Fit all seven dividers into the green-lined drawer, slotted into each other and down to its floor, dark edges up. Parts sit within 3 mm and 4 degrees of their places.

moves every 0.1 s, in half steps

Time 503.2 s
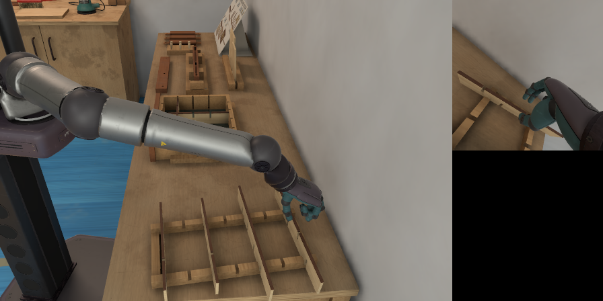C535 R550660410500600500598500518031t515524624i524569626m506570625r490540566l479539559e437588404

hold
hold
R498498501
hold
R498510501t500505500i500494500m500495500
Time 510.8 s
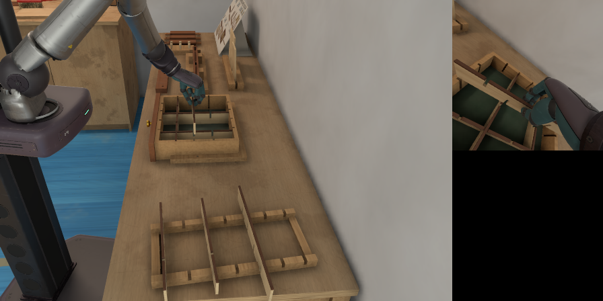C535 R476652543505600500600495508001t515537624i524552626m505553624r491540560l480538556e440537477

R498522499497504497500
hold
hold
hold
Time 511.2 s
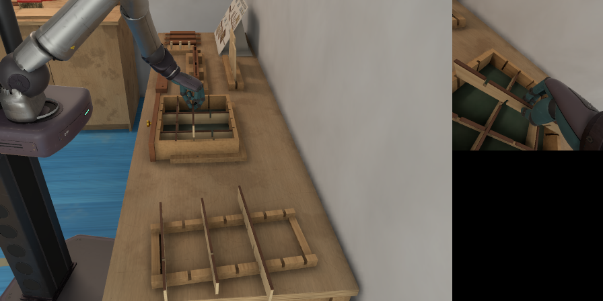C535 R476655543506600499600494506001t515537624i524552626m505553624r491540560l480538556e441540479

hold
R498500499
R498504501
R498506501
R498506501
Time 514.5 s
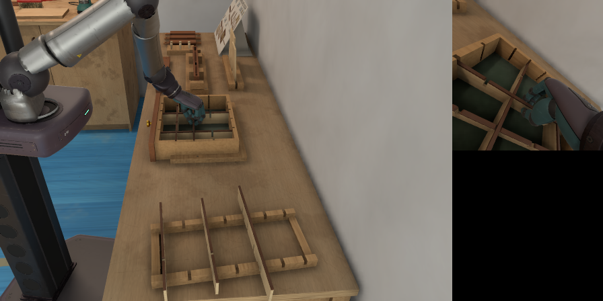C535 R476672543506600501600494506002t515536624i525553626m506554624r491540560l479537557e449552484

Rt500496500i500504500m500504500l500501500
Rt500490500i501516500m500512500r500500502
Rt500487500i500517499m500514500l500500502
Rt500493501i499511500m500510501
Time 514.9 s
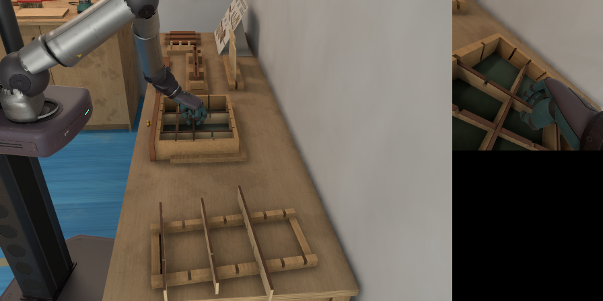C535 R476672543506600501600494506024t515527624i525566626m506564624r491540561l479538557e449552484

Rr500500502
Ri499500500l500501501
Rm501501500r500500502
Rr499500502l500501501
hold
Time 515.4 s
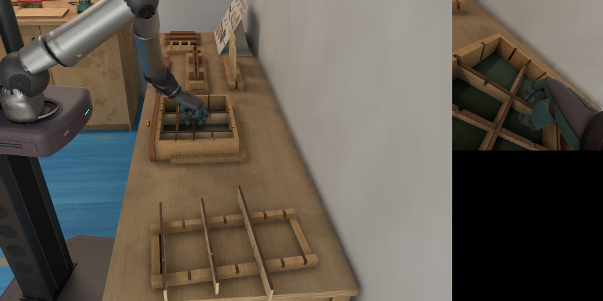C535 R476672543506600501600494506030t515524625i524569625m506569625r490540564l479539559e449552484

R498486499r500500502
R498462499r500500502
R501432487501500502500e474450465
R506404467501500504500
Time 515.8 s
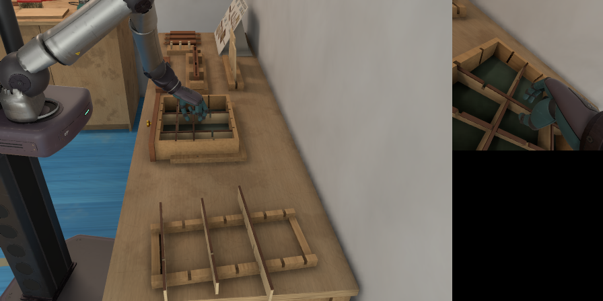C535 R476666542505600501600495506030t515524625i524569625m507570625r490540566l479539560e447548482

R512404435500498508500
R519424400499498513500
R522454374498498515500
R527476358498498517500
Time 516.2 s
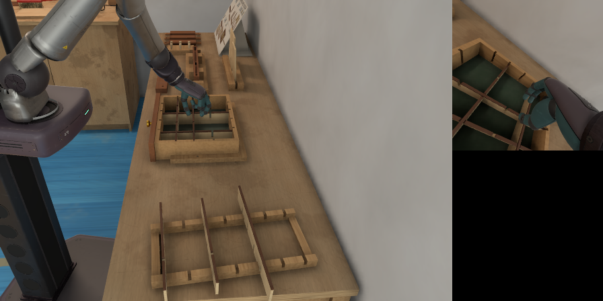C535 R479654527499600500600501507030t515524625i524569625m507570625r490540566l479539560e439536469

R525486353498496517500
R523490351498496517500e455468408
R520492350500496516500
R516494351500496515500
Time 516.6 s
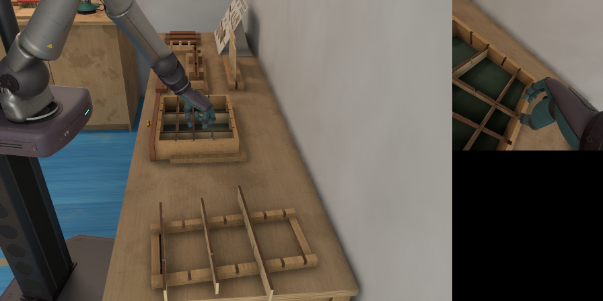C535 R482653504489599500599511509030t515524625i524569625m507570625r490540566l479539560e431530454

R514494349499496513500
R512494350499496511500
R508496349498496509500e454494421
R503496348e454502411
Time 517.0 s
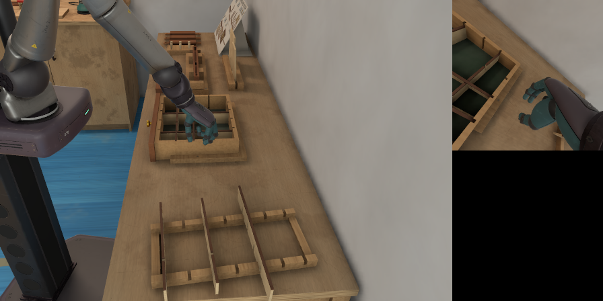C535 R484652480483599499598517511030t515524625i524569625m507570625r490540566l479539560e424527443

R497498348499496502500
R493498349
R489500350500496500500
R485500351499496498500e428532385
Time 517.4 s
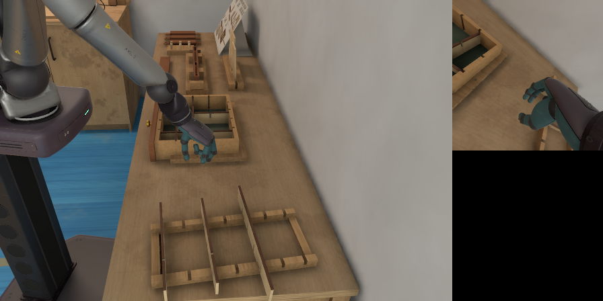C535 R483652456482598499598518513030t515524625i524569625m507570625r490540566l479539560e416528427

R479502350501496496500e416542379
R475502349500494494500e406548380
R471504351502496491500e395556385
R467504352501496489500e386568390
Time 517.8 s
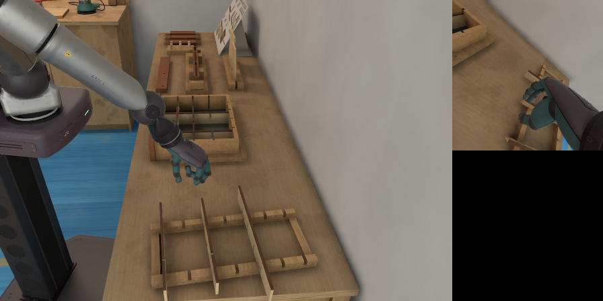C535 R480653432486599499598514515030t515524625i524569625m507570625r490540566l479539560e402536408

R465508352501496487500e377580394
R461514353500496485500e372594401
R460522356500496485500e371606412
R459528362502498485500e375616426
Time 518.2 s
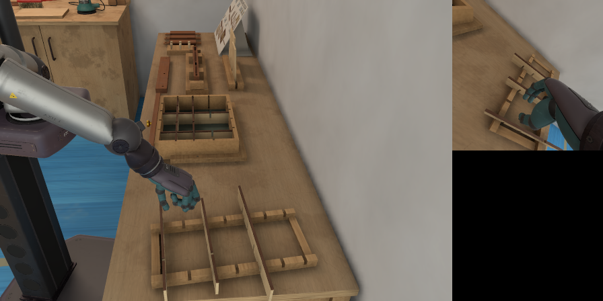C535 R474655409493600499598507517030t515524625i524569625m507570625r490540566l479539560e382549392

R463530375502498485500e388614443
R468526397501498487500e409600460
R477520428500498492500
R485510460
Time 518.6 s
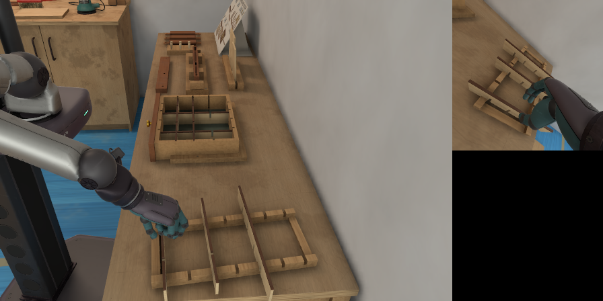C535 R469660393499600501598500518030t515524625i524569625m507570625r490540566l479539560e366566384

R494504485499500498500
hold
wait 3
R499498504
hold
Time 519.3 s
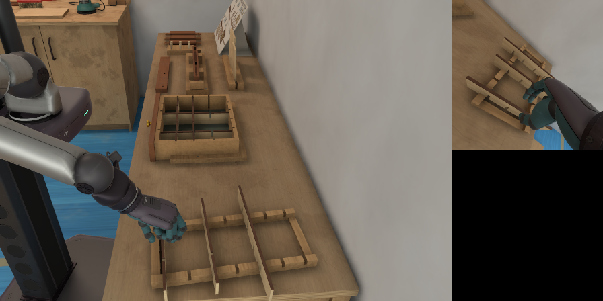C535 R469660392500600500598500518030t515524625i524569625m507570625r490540566l479539560e364568384

hold
R499500504
hold
hold
hold
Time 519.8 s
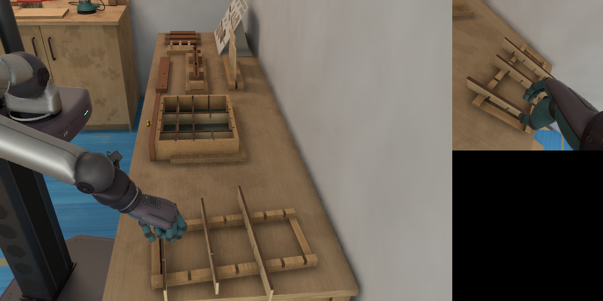C535 R469660392500600500598500518030t515524625i524569625m507570625r490540566l479539560e364568384

R499518502t500507500i500495500m500495500
R499538502
R499552502t500506500i500495500m500495500
R501554502t500506500i500495500m500495500
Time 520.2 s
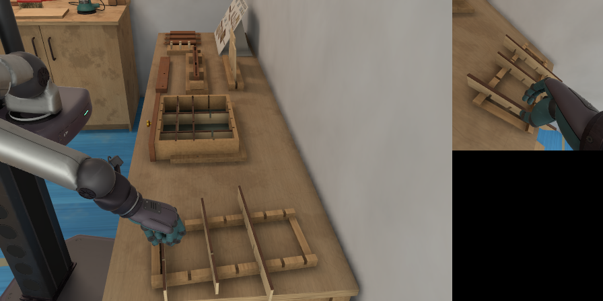C535 R469665392500600500598500518019t515531625i524565625m507565625r490540566l479539560e366570383

R499540502t500506500i500495500m500495500
R499528502t500506500i500495500m500495500
Rt500506500i500495500m500495500
Rt500506500i500495500m500495500
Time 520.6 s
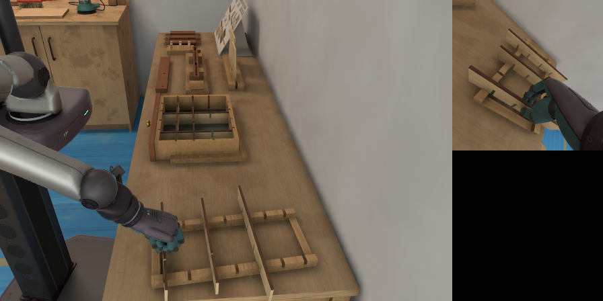C535 R469670393500600501598500518006t515538625i524558625m507558625r490540566l479539560e368572382

Rt500506499i500495500m500495500
Rt500506498i500498499m500498499
Rt501513495i499495498m499495497r500501498l500500498
Rt502521491i498492496m499492495r500500497
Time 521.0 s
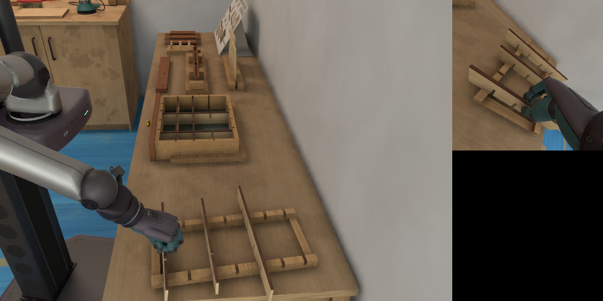C535 R469670393500600500598500518002t515540625i524557626m507557626r490540566l479539559e368572382

Rt502522491i498490496m499490495r500500497l501500497
Rr500500497
Rr500500497l501501498
Rr500500497l501501498
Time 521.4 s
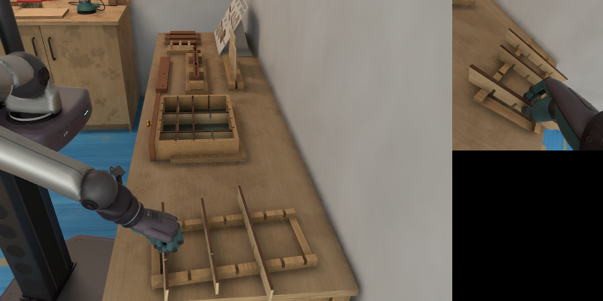C535 R469671392500600500598500518001t515541624i524556625m506557625r490540562l479540556e368572382

hold
Rr500501497l500500498
Rl501498501
Rl501499501
Rl501499502
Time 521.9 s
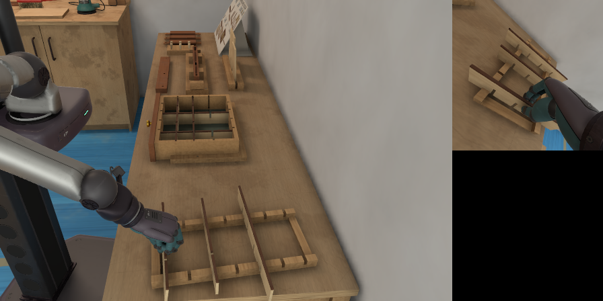C535 R469670392500600500598500518001t515541624i524556625m506556625r490541558l479539555e368572382

Rl501499502
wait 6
R501470502
R501440502e475478509
R500402508500498500500
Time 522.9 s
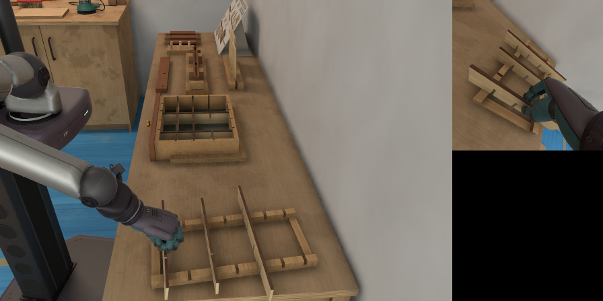C535 R469667392500600500598500518001t515541624i524556625m506557625r490541558l480538556e367570383

R500386523500494500500
R501400560500486500500
R505430596500476500500
R507464627502468499500e522476506
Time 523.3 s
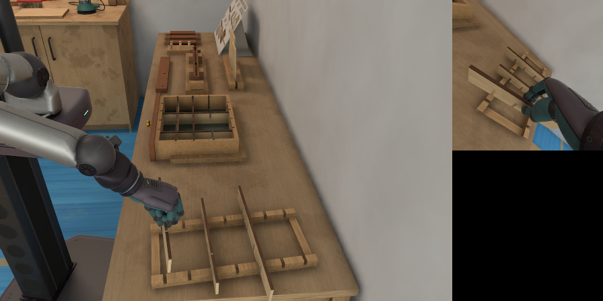C535 R470652399500600500597500524001t515541624i524556625m506557625r490541558l480538556e364563386

R510484640501464498500e535490501
R511494644501462498500e547498496
R510498646501460498500e557502495
R510500646502456499500e567506495
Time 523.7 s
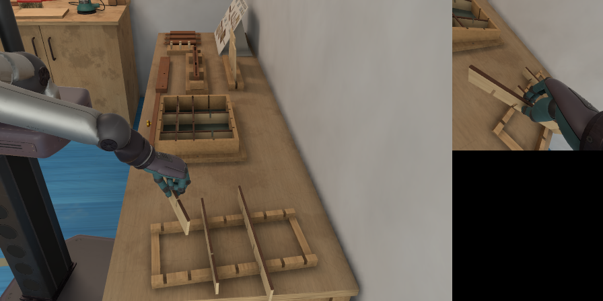C535 R472650421501600501590499543001t515541624i524556625m506557625r490541558l480538556e371561386

R510500646502454499500e576510497
R510500646501454498500e582516497
R510500646501454498500e589518499
R510500646501452498500e598522503
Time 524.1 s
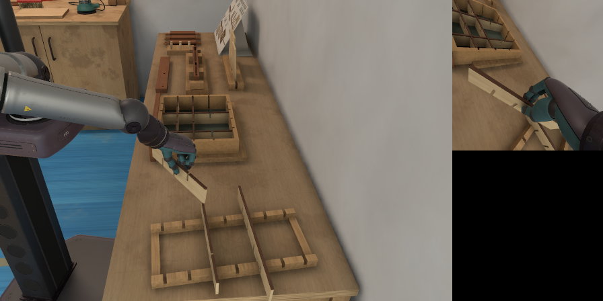C535 R474650444501600501577498564001t515541624i524556625m506557625r490541558l480538556e383562386

R508500647502452499500e608526511
R508500647502450499500e614530515
R510500646502452499500e618532523
R510500646502452499500e622536532
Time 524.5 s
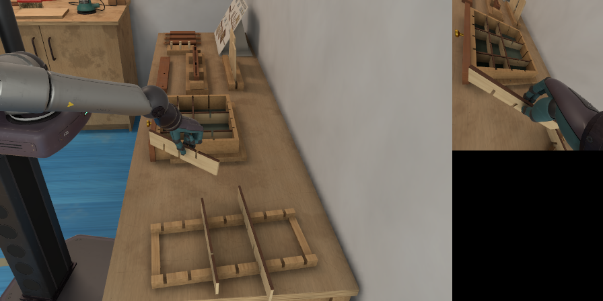C535 R476650468501600502557497582001t515541624i524556625m506557625r490541558l480538556e401566387

R510498646501452498500e625538543
R507498645501452498500
R507498645501452498500
R509500644502454499500
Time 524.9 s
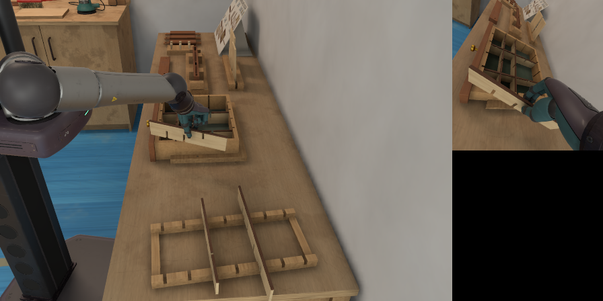C535 R478650491501600503533497594001t515541624i524556625m506557625r490541558l480538556e421572395

R509500644502456499500e619546580
R510500646502458499500
R509500644502460499500
R509498642502462499500
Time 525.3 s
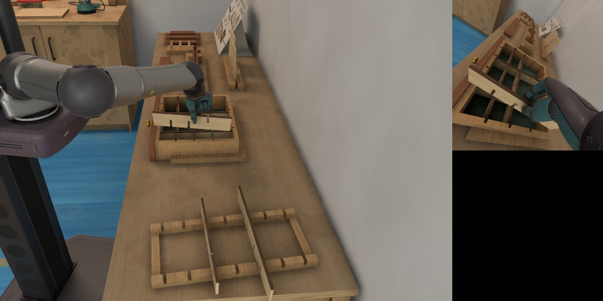C535 R480651514500600504510496599001t515541624i524556625m506557625r490541558l480538556e439578409

R507498637502466499500e586540607
R506498616502474499500
R504500592502482499500
R502498555502490499500
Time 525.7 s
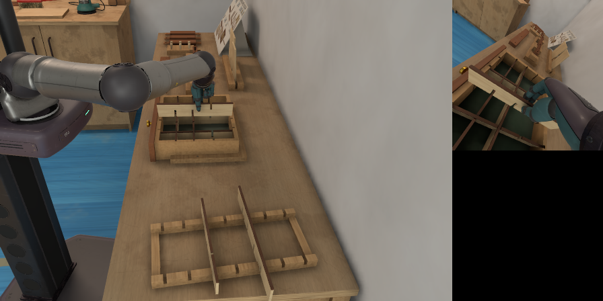C535 R481651534499600504493496600001t515541624i524556625m506557625r490541558l480538556e452583425

hold
hold
R498498501
hold
hold
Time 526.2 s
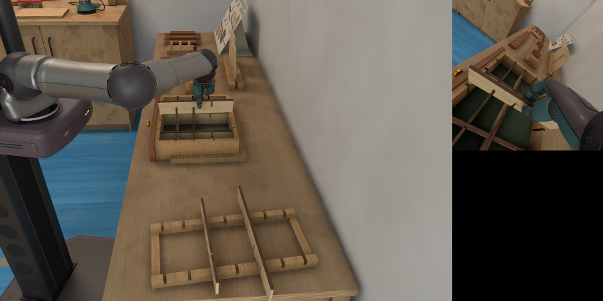C535 R482651537499600505491495600001t515541624i524556625m506557625r490541558l480538556e453584428

hold
R497498497
R497498495
hold
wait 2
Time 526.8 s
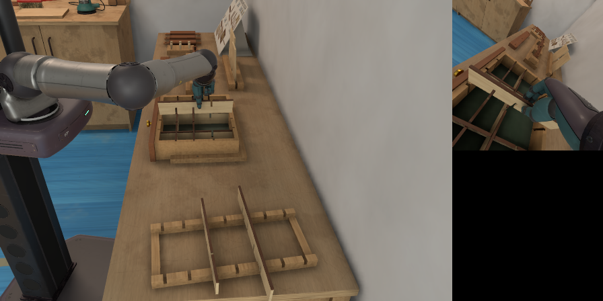C535 R481651537499600505492495600001t515541624i524556625m506557625r490541558l480538556e453584427

hold
R498508494506500498500
R497518490510500499500
R497524490512500499500
R496522493
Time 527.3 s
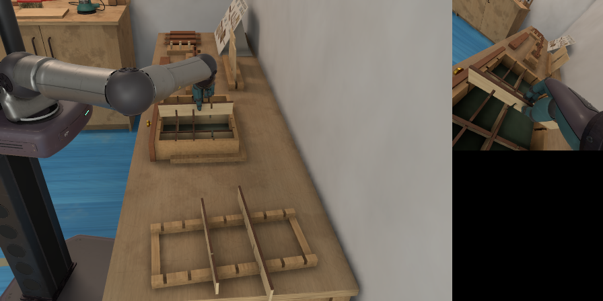C535 R481653536499600509492491599001t515541624i524556625m506557625r490541558l480538556e452587425

R497516497
hold
hold
hold
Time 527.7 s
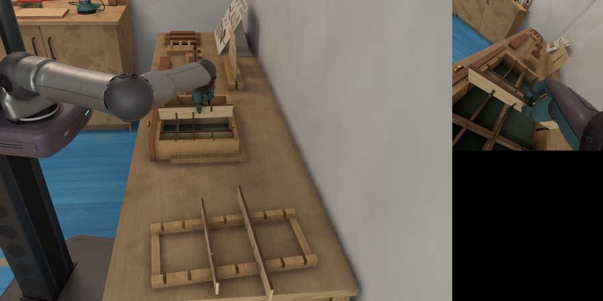C535 R481655536500599511491489599001t515541624i524556625m506557625r490541558l480538556e452589424

hold
R496500501
R496502501
R496506501
R498508499
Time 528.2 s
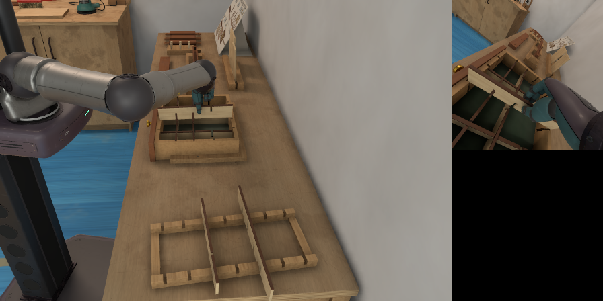C535 R481656536500599511491489599001t515541624i524556625m506557625r490541558l480538556e452590424

R498508499
R499506498
R499506498
R499506498
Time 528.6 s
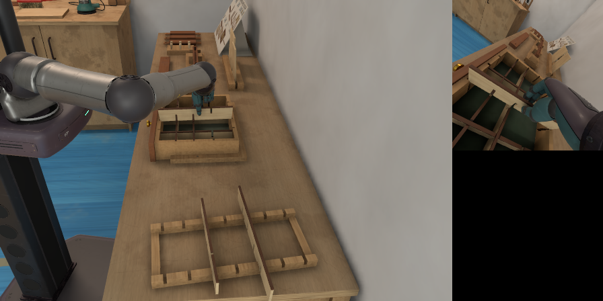C535 R481657536500599511491489599001t515541624i524556625m506557625r490541558l480538556e452590424

R498508499
R498510499
hold
hold
